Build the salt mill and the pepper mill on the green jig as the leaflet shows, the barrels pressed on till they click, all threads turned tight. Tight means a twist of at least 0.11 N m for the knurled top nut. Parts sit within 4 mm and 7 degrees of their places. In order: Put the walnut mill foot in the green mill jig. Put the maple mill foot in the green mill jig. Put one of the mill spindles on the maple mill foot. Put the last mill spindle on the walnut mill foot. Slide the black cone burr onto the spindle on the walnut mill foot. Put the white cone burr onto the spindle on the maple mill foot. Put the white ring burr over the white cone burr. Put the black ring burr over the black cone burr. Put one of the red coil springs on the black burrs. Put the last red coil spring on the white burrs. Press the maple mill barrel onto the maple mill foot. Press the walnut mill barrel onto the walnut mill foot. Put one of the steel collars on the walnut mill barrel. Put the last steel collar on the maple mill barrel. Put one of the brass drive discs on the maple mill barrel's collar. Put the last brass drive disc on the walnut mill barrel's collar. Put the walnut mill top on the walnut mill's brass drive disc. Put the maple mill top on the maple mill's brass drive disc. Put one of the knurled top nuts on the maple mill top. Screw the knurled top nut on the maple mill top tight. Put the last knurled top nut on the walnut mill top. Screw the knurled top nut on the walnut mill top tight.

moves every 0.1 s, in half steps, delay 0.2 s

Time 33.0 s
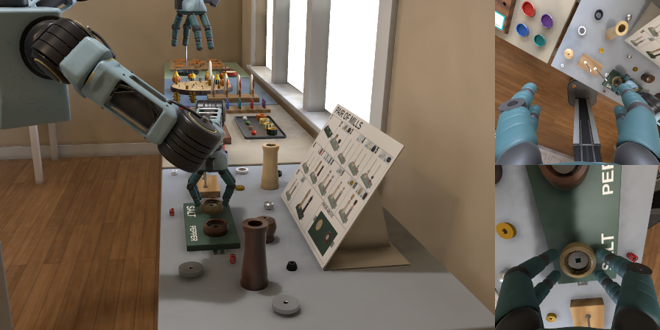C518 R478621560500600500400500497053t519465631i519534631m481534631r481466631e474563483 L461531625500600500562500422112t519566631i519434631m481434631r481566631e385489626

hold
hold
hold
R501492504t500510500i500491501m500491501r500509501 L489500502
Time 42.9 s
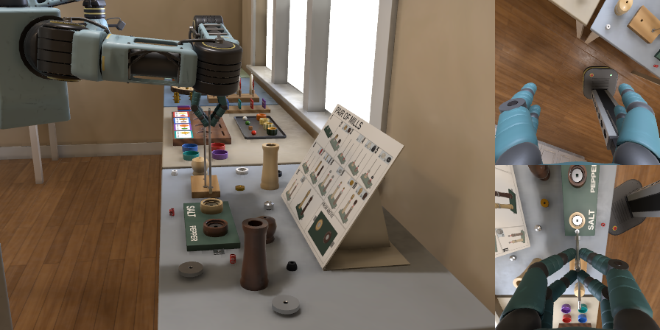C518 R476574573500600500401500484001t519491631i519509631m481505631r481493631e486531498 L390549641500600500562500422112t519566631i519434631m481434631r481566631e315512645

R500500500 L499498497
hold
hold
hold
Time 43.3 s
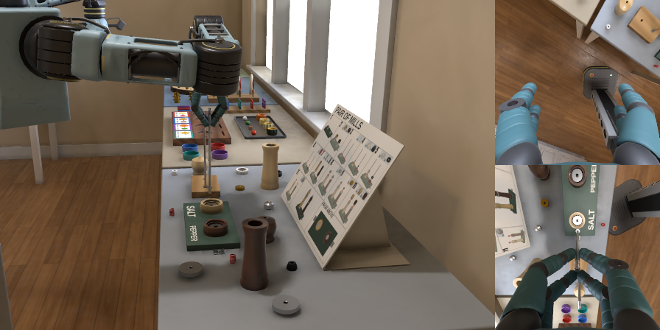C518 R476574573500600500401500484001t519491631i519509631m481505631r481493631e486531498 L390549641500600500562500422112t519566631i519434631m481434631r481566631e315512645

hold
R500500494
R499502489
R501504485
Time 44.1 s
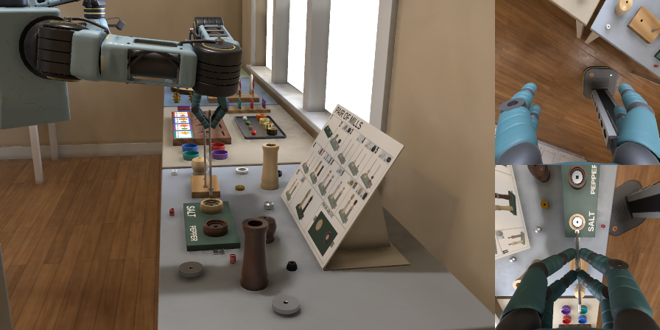C518 R477575571500600500401500484001t519491631i519509631m481505631r481493631e486532496 L390549641500600500562500422112t519566631i519434631m481434631r481566631e315512645

R501504485
R499504485
R499504485
R501504484
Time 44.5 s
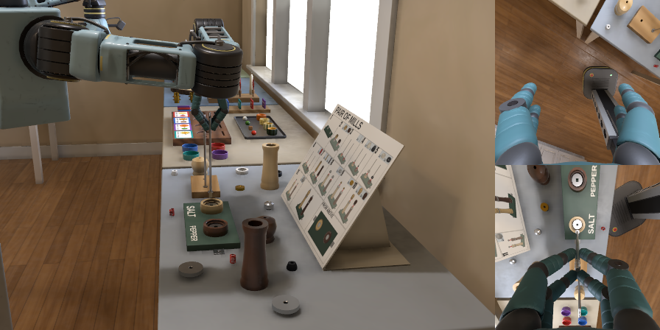C518 R477576569500600500401500484001t519491631i519509631m481505631r481493631e486532494 L390549641500600500562500422112t519566631i519434631m481434631r481566631e315512645

R501504484
R501504484
R499504485
R501504485
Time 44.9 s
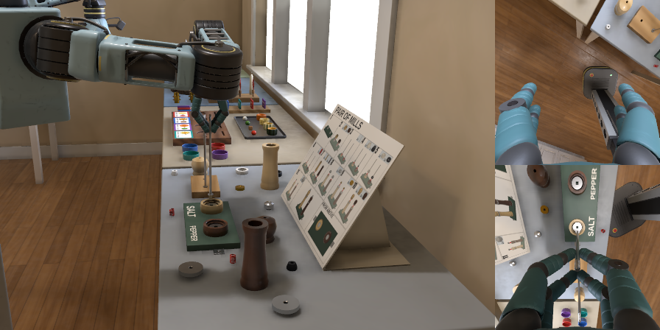C518 R477576567500600500401500484001t519491631i519509631m481505631r481493631e486532492 L390549641500600500562500422112t519566631i519434631m481434631r481566631e315512645

R501504485
R499506489
R498508493
R499508496
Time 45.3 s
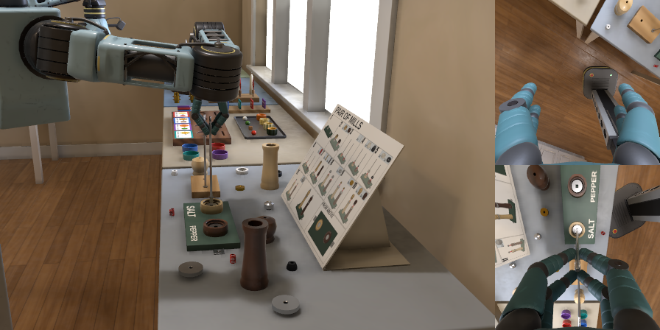C518 R477577565500600500401500484001t519491631i519509631m481505631r481493631e486533490 L390549641500600500562500422112t519566631i519434631m481434631r481566631e315512645

R499508497
R499506497
R499506497
R499506497
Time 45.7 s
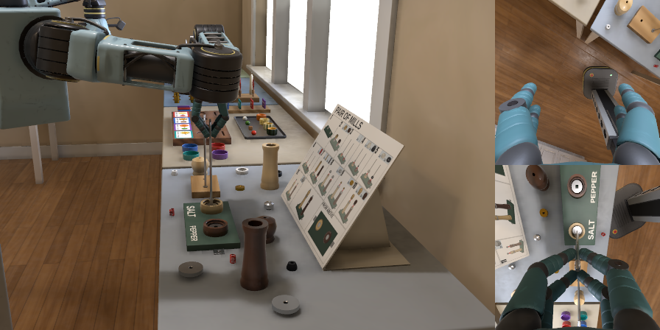C518 R477579565500600500401500484001t519491631i519509631m481505631r481493631e486533489 L390549641500600500562500422112t519566631i519434631m481434631r481566631e315512645

R499506497
R499506497
R499506497
R499508497
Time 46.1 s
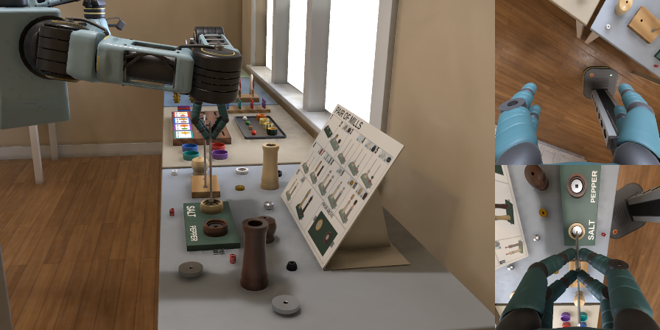C518 R477580564500600500401500484001t519491631i519509631m481505631r481493631e486534489 L390549641500600500562500422112t519566631i519434631m481434631r481566631e315512645

R499512497
R499512497
R499512497
hold
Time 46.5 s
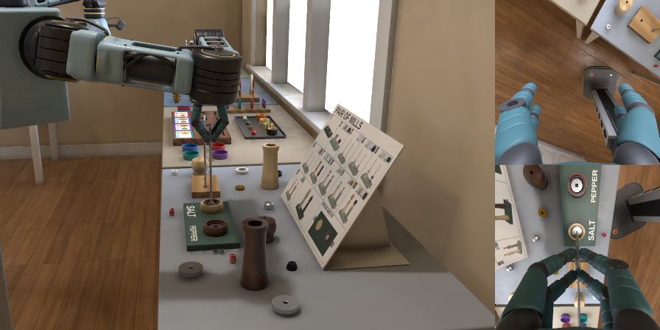C518 R477582564500600500401500484001t519491631i519509631m481505631r481493631e486534489 L390549641500600500562500422112t519566631i519434631m481434631r481566631e315512645

hold
hold
R500502500t500503499i500496499m500497499r500503499
Rt500499500i500501500m500499500r500499500
Rt500498500i500502500m500502500r500498500
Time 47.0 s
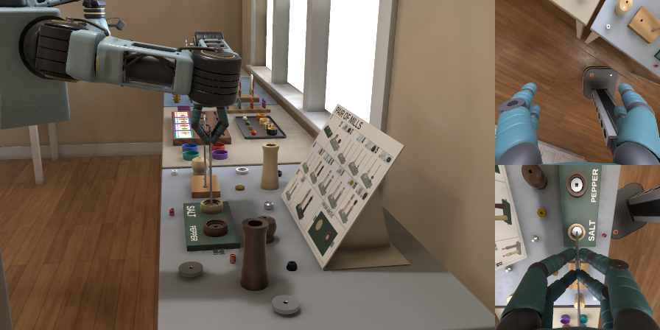C518 R477583564500600500401500484001t519491631i519509631m481505631r481493631e485535489 L390549641500600500562500422112t519566631i519434631m481434631r481566631e315512645

Rt500496500i500504500m500504500r500496500
R499500497t500491500i500509500m500511500r500491500
Ri500507500m500511500
Rt500495500i500505499
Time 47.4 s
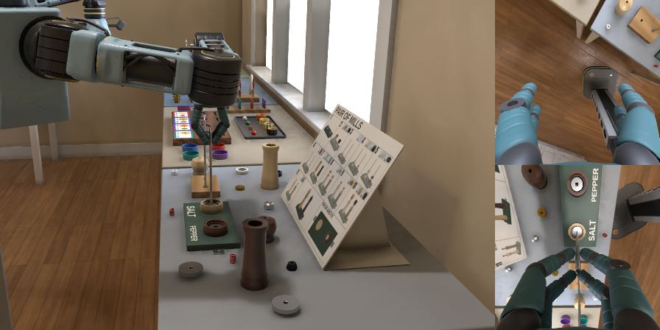C518 R477583565500600499401500484008t519488631i519512632m481508631r481490631e485535489 L390549641500600500562500422112t519566631i519434631m481434631r481566631e315512645

hold
hold
hold
R499494497
R499486497
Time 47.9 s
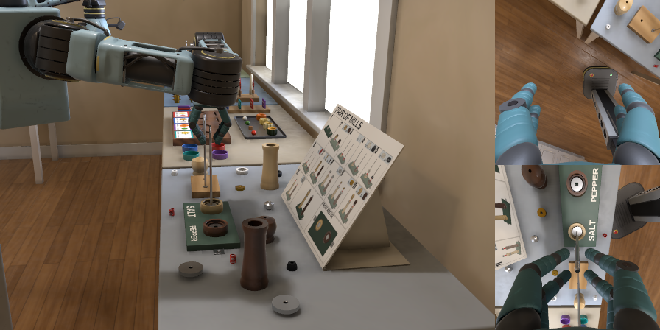C518 R477583565500600500401500484020t519482631i519518631m481518631r481482631e485535489 L390549641500600500562500422112t519566631i519434631m481434631r481566631e315512645

R499474497
R499458497
R499446497
R499440497
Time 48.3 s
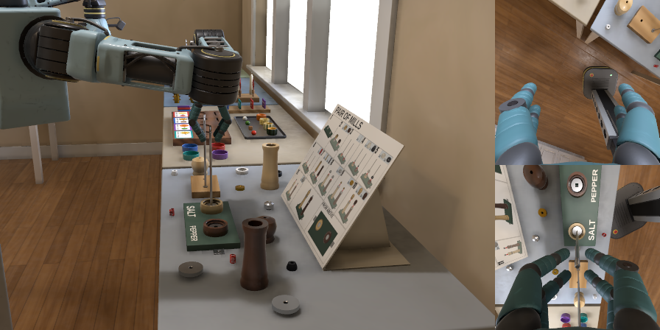C518 R477581565500600500401500484020t519482631i519518631m481518631r481482631e486534489 L390549641500600500562500422112t519566631i519434631m481434631r481566631e315512645

R499444497
R499454497
R499468497
hold
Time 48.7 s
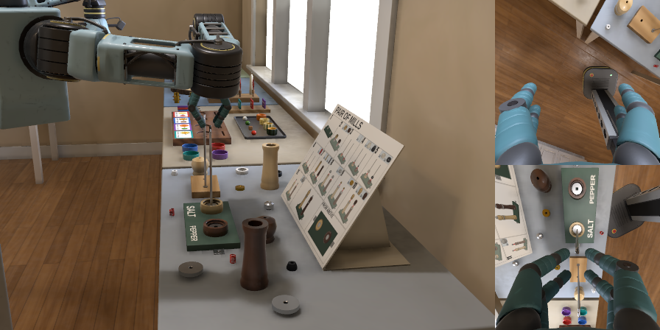C518 R477572564500600500401500484020t519482631i519518631m481518631r481482631e486531490 L390549641500600500562500422112t519566631i519434631m481434631r481566631e315512645

hold
R499498497501500498500
R499498497
hold
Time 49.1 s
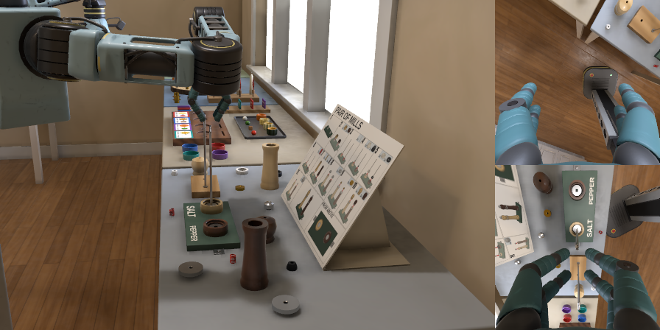C518 R477569564500600500401500484020t519482631i519518631m481518631r481482631e486530490 L390549641500600500562500422112t519566631i519434631m481434631r481566631e315512645

R498498499
R498498506
R496498518
R493494540
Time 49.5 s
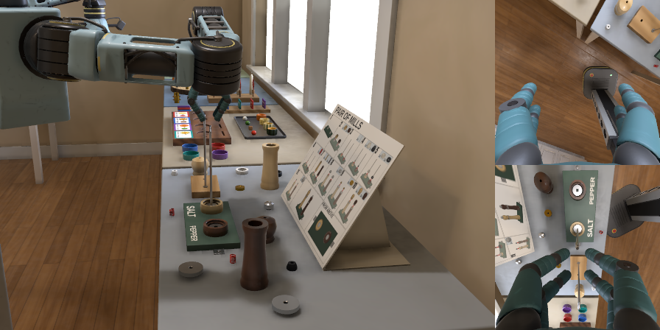C518 R477568565501600500401501484020t519482631i519518631m481518631r481482631e486529490 L390549640500600500562500422112t519566631i519434631m481434631r481566631e315512645

R488492566500502500500
R484488590
R481488605502502501500
R479486611
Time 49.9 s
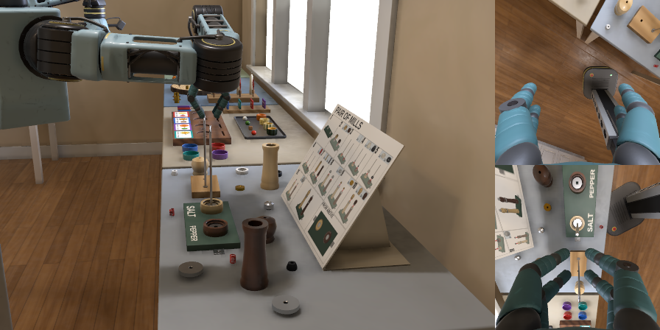C518 R476568572500600500401500485020t519482631i519518631m481518631r481482631e486529496 L390549640500600500562500422112t519566631i519434631m481434631r481566631e315512645

R478486613503502499500
R479490609
R480494601503502499500
R485506581
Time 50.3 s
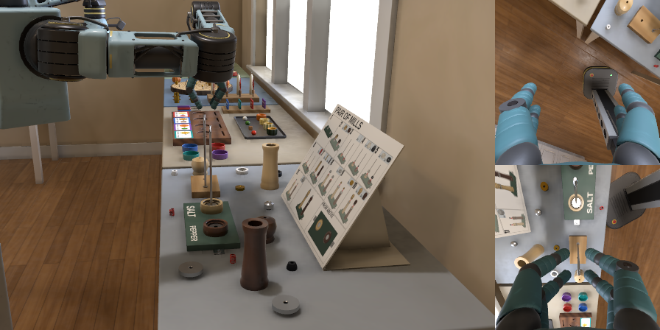C518 R473566590500600499401500486020t519482631i519518631m481518631r481482631e482527514 L390549641500600500562500422112t519566631i519434631m481434631r481566631e315512645

R489518557
R495522532
R497518514
hold
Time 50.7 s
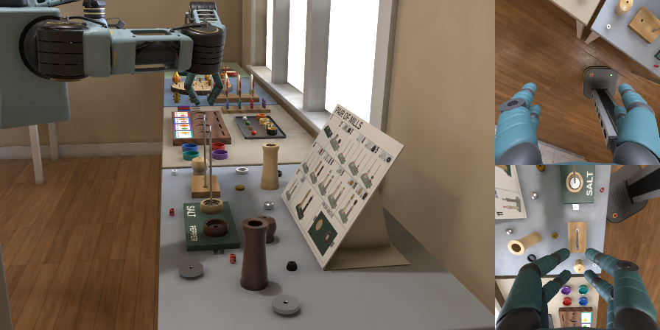C518 R470567604500600499401500486020t519482631i519518631m481518631r481482631e475526528 L390549641500600500562500422112t519566631i519434631m481434631r481566631e315512645

R501506498
R499502497
hold
hold
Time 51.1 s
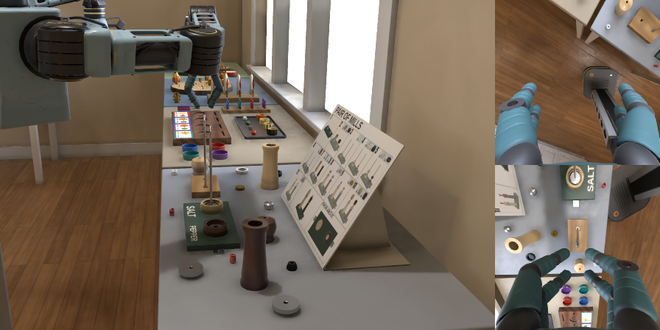C518 R470569605500600500401500486020t519482631i519518631m481518631r481482631e475526529 L390549641500600500562500422112t519566631i519434631m481434631r481566631e315512645

R499506496
R499514496
R499526496
R501538496
R501544496
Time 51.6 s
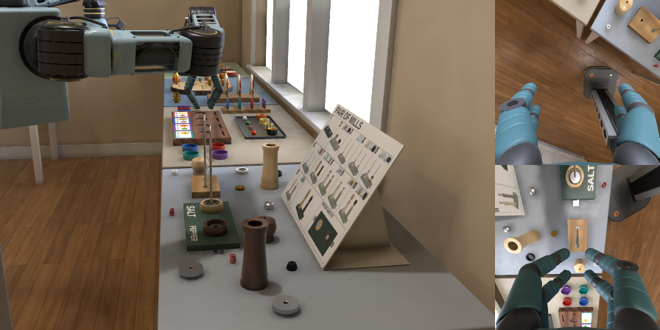C518 R470570605500600500401500486020t519482631i519518631m481518631r481482631e475527529 L390549641500600500562500422112t519566631i519434631m481434631r481566631e315512645

R499548496
R499550497
R499548497
R499540497
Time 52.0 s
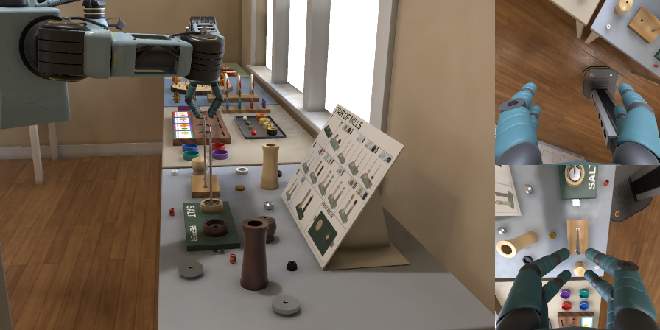C518 R471577605500600500401500486020t519482631i519518631m481518631r481482631e475530528 L390549641500600500562500422112t519566631i519434631m481434631r481566631e315512645

R499530497
hold
R499508496
hold
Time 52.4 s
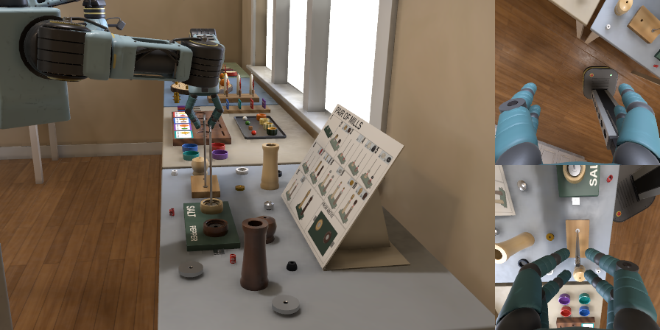C518 R470584605500600500401500486020t519482631i519518631m481518631r481482631e475533528 L390549641500600500562500422112t519566631i519434631m481434631r481566631e315512645

hold
hold
Rt500506499i500496500m500495500r500505500
hold
Rt500506500i500496500m500495500r500505500
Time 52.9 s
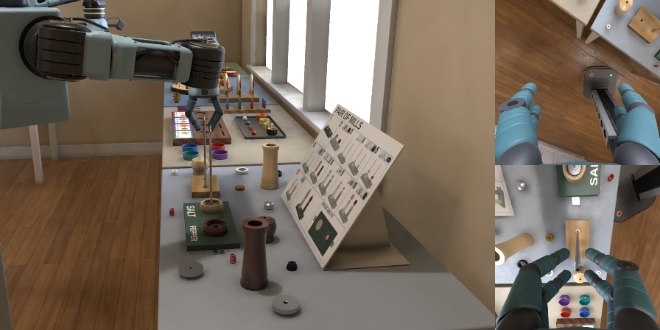C518 R470585605500600500401500486020t519482631i519518631m481518631r481482631e475534528 L390549641500600500562500422112t519566631i519434631m481434631r481566631e315512645

Rt500504500i500496500m500495500r500505500
Rt500504500i500496500m500495500r500505500
Rt500505500i500496500m500495500r500505500
Rt500505500i500496500m500495500r500505500
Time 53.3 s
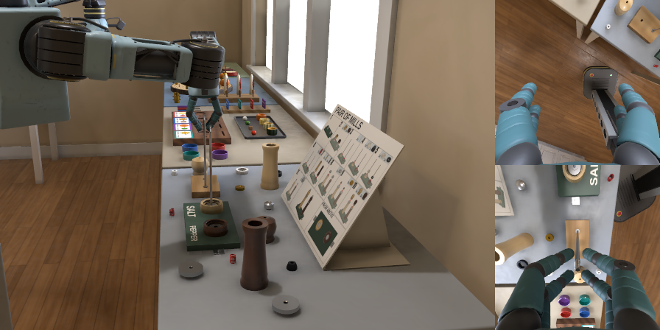C518 R470585605500600500401500486009t519488631i519514631m481512631r481488631e475534528 L390549641500600500562500422112t519566631i519434631m481434631r481566631e315512645

Rt500505500i500496500m500495500r500505500
Rt500501499i500497499m500497499r500503499
Rt500502498i500494497m500496497r500504497
Rm500496497
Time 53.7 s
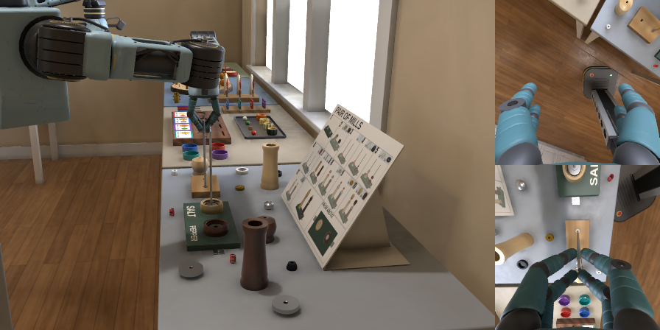C518 R470585605500600500401500486003t519493632i519512632m481507631r481493631e475534528 L390549641500600500562500422112t519566631i519434631m481434631r481566631e315512645

Rt500505499i500492498m500494498r500506498
Ri500493498
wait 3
R499496497t500508496i500488495m500490495r500510495
R499490497t500511494i500483492m500485492r500515492
R499480497t500512494m500484492r500516492
R501470496t500511495i500482492
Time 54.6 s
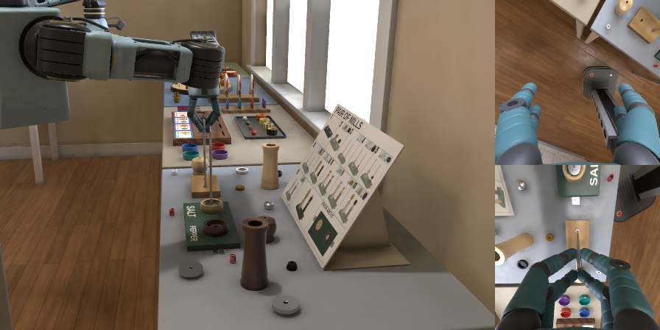C518 R470585605500600500401500486001t518493631i519511631m481506631r481494631e475534528 L390549641500600500562500422112t519566631i519434631m481434631r481566631e315512645

R502460494t500510495
R507454492
R524456481
R541464467
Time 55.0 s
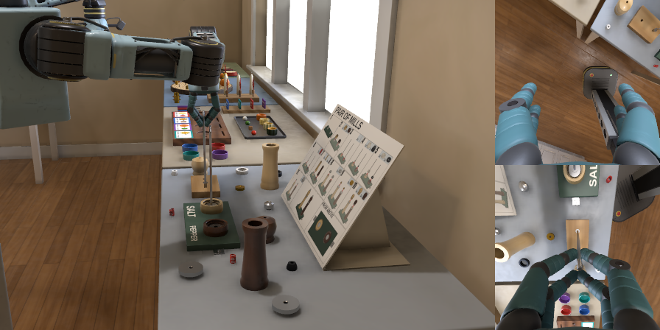C518 R470581605500600500401500486000t518494631i519510631m481506631r481495631e475532528 L390549641500600500562500422112t519566631i519434631m481434631r481566631e315512645

R564472448
R581478431
R580484413
R567486398
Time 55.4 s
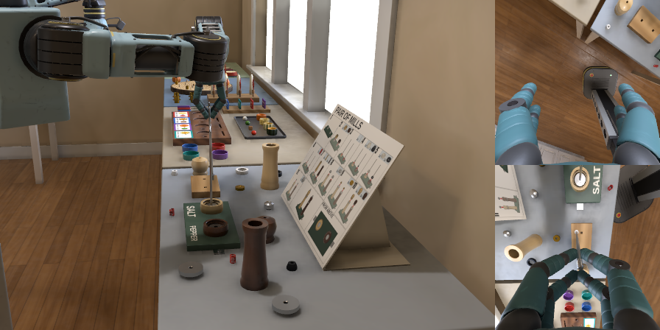C518 R476575601500600500401500486000t518494631i519510631m481506631r481495631e478529524 L390549641500600500562500422112t519566631i519434631m481434631r481566631e315512645

R548488383
R535486373
R525486367497498501500
R519488365
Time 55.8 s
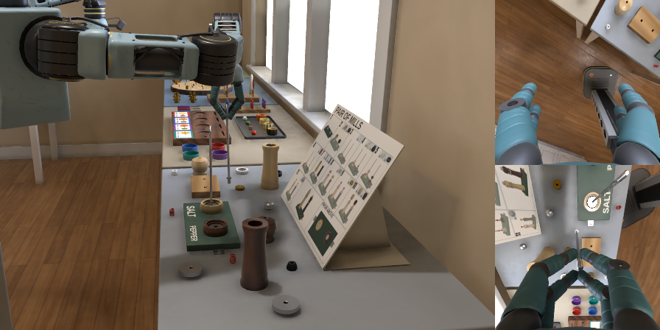C518 R489572583500600501401500486000t518494631i519510631m481506631r481495631e485529504 L390549641500600500562500422112t519566631i519434631m481434631r481566631e315512645

R503490368
R487492373
R463496379
R447500389
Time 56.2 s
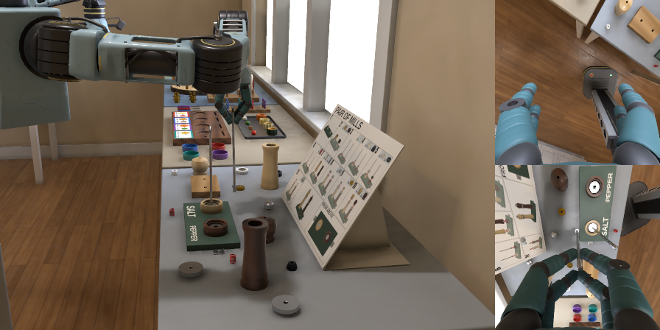C518 R492571565500600501401500486000t518494631i519510631m481506631r481495631e486529489 L390549640500600500562500422112t519566631i519434631m481434631r481566631e315512645

R443508408
R450516430497498501500
R464520456
R479518476
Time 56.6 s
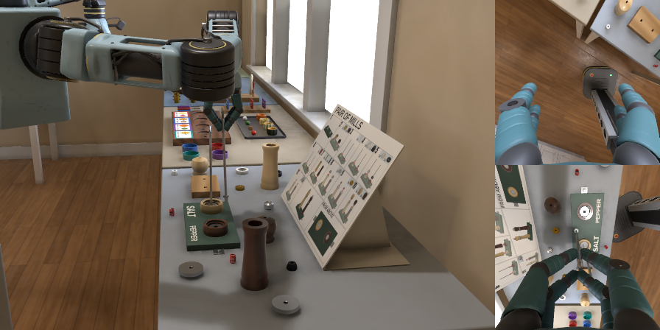C518 R485570547500600501401501486000t518494631i519510631m481506631r481495631e483529471 L390549640500600500562500422112t519566631i519434631m481434631r481566631e315512645

hold
hold
hold
hold
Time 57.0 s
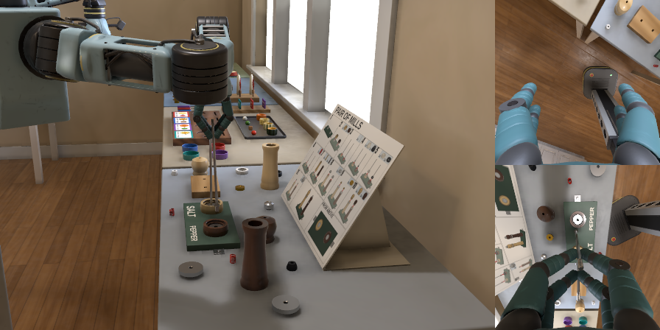C518 R481573541500600500401500485000t518494631i519510631m481506631r481495631e481529465 L390549640500600500562500422112t519566631i519434631m481434631r481566631e315512645

hold
hold
R499500496
R499502491
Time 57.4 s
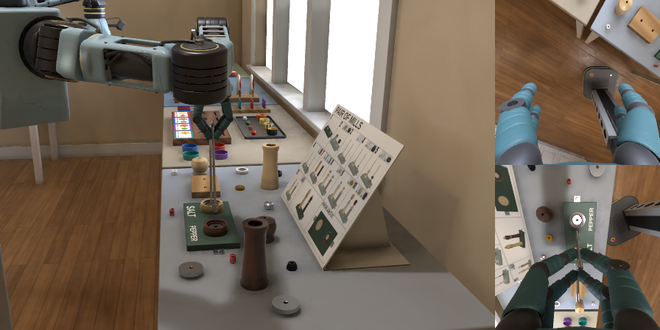C518 R481574541500600500401500485000t518494631i519510631m481506631r481495631e481529465 L390549640500600500562500422112t519566631i519434631m481434631r481566631e315512645

R499504489
R498504487
R499504485
R499504485
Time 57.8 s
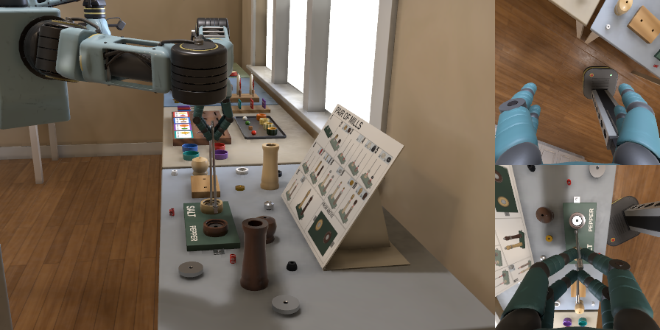C518 R481574540500600500401500485000t518494631i519510631m481506631r481495631e480529464 L390549640500600500562500422112t519566631i519434631m481434631r481566631e315512645

R499504485
R498504487
R499504485t500510496i500482491
R499504485
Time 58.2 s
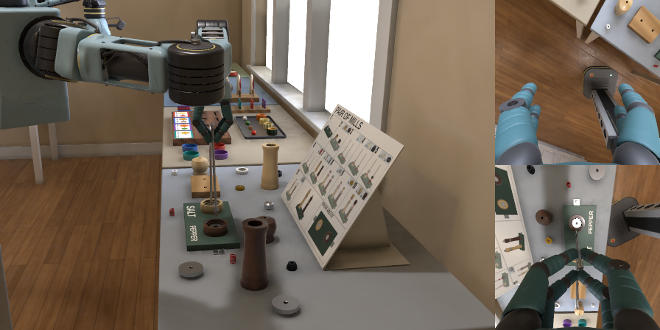C518 R481575538500600500401500485000t518494631i519510631m481506631r481495631e480529462 L390549640500600500562500422112t519566631i519434631m481434631r481566631e315512645

R499504485
R499504485
R500504487
R498504487
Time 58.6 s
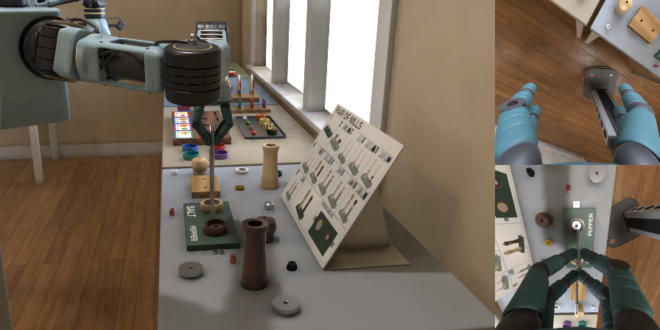C518 R481576536500600500401500485000t518493631i519510631m481506631r481495631e478529460 L390549640500600500562500422112t519566631i519434631m481434631r481566631e315512645

R498504487
R499504485
R500506487
R499508491
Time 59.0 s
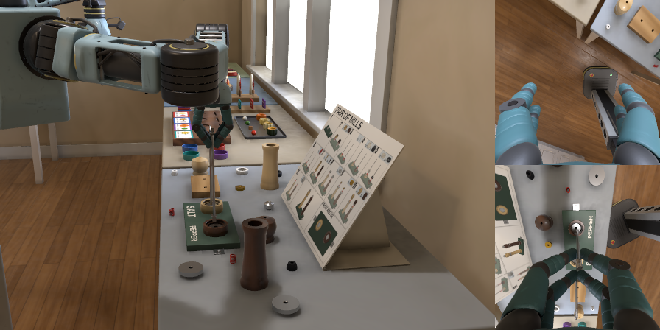C518 R481577534500600500401500485000t518493631i519510631m481506631r481495631e477529458 L390549640500600500562500422112t519566631i519434631m481434631r481566631e315512645

R499508496
R499508497
R499508497
hold
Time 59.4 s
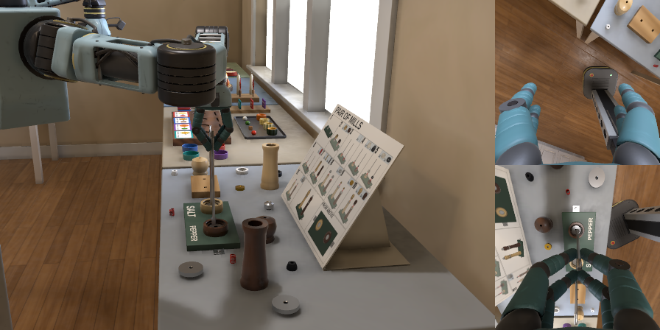C518 R481578532500600500401500485000t518493631i519510631m481506631r481495631e477529456 L390549640500600500562500422112t519566631i519434631m481434631r481566631e315512645

R498506499
R498504499
R498506499
R499508497
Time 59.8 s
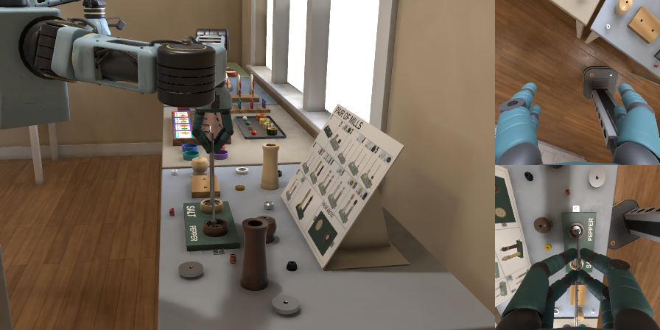C518 R481579532500600500401500485000t518493631i519510631m481506631r481495631e477529456 L390549640500600500562500422112t519566631i519434631m481434631r481566631e315512645

R499498497
hold
hold
hold
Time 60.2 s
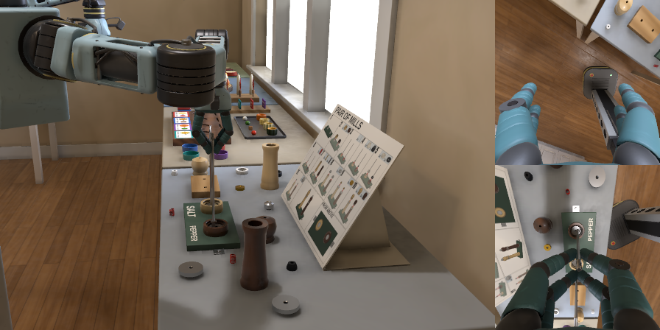C518 R481579532500600499401500485000t518493631i519510631m481506631r481495631e477529456 L390549640500600500562500422112t519566631i519434631m481434631r481566631e315512645

hold
hold
R498496499
R498492499503500499500
R497488503
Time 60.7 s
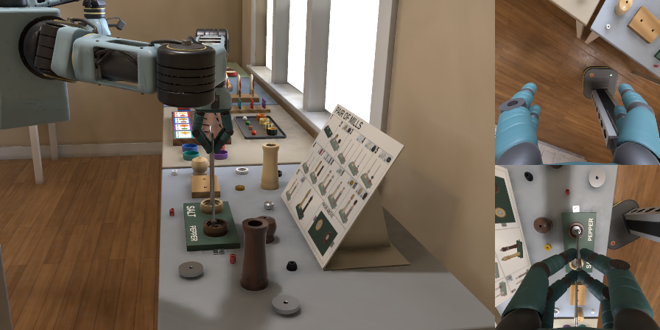C518 R481579532500600500401500485000t518493631i519510631m481506631r481495631e476529456 L390549640500600500562500422112t519566631i519434631m481434631r481566631e315512645

R495484509
R495484515
R495484521
R496486524
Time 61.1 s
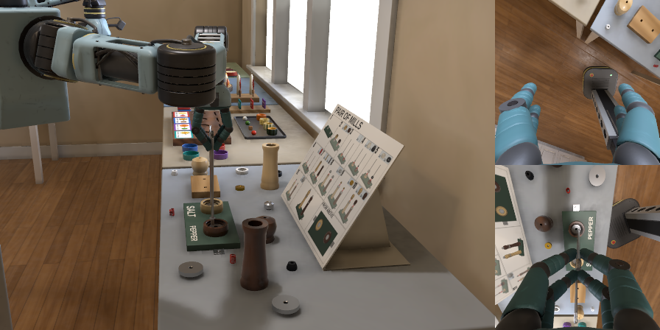C518 R481577533500600501401500485000t518493631i519510631m481506631r481495631e477529456 L390549640500600500562500422112t519566631i519434631m481434631r481566631e315512645

R495486526
R493488525
R494488523
R495490520
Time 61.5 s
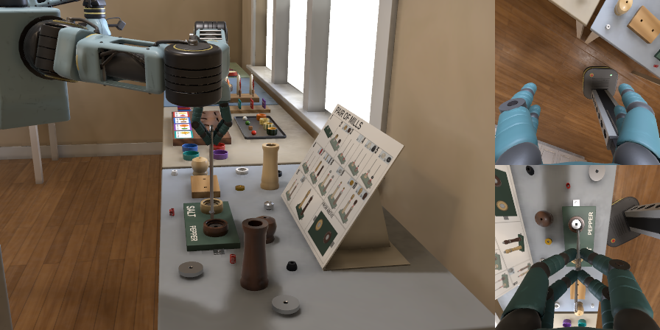C518 R481575537500600501401500485000t518493631i519510631m481506631r481495631e479529460 L390549640500600500562500422112t519566631i519434631m481434631r481566631e315512645

R495492513
hold
hold
R498498499
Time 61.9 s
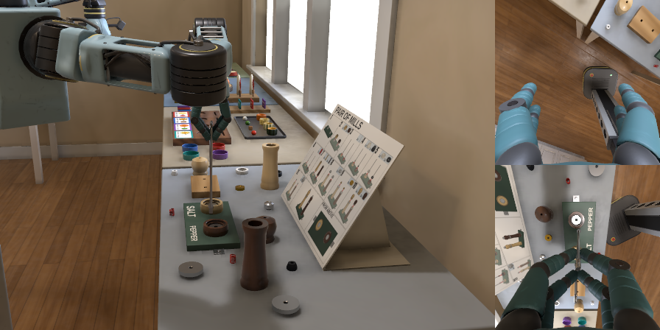C518 R480574541500600501401500485000t518493631i519510631m481506631r481495631e481530465 L390549640500600500562500422112t519566631i519434631m481434631r481566631e315512645

hold
hold
hold
hold
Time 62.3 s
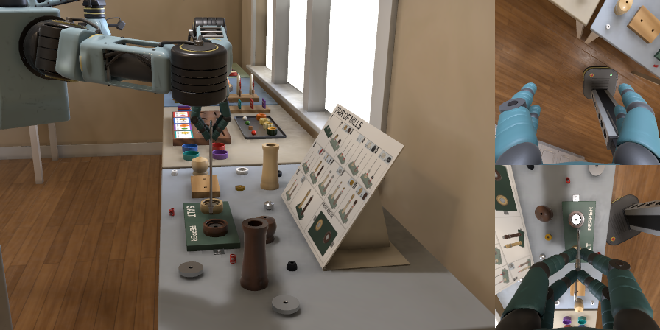C518 R480574541500600501401500485000t518493631i519510631m481506631r481495631e481530465 L390549640500600500562500422112t519566631i519434631m481434631r481566631e315512645

hold
hold
hold
R499500497
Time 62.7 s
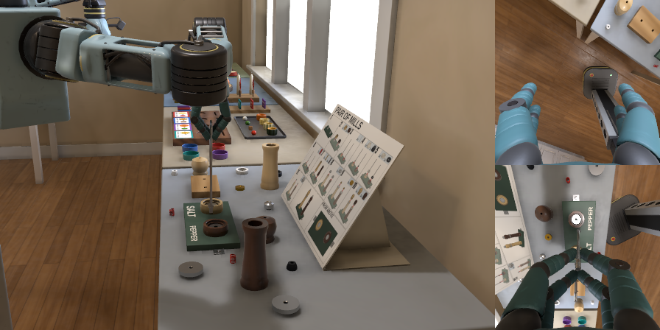C518 R480574541500600501401500485000t518493631i519510631m481506631r481495631e481530465 L390549640500600500562500422112t519566631i519434631m481434631r481566631e315512645

R502502494
R503504491
R505504487
R503504486
R503504486
